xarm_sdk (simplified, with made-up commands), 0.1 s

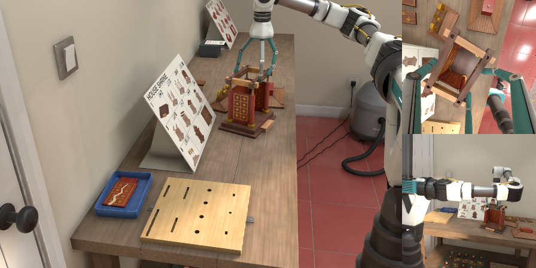R 434 -499 193, 0 0 -100, -95 32 0, 106, tips 0 -95 200, 37 20 199, -37 20 200. Base. Camera 334 907 724, 20 -85 -49, -98 -22 -2
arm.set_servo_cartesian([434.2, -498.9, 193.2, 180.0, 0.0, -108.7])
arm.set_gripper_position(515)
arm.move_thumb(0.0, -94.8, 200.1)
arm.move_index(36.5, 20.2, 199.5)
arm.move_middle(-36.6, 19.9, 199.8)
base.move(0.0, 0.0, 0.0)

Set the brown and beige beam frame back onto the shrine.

arm.set_servo_cartesian([433.8, -498.5, 188.7, 179.9, 0.0, -108.3])
arm.set_gripper_position(444)
arm.move_thumb(0.0, -83.7, 203.5)
arm.move_index(33.0, 12.8, 198.5)
arm.move_middle(-33.1, 12.1, 198.9)
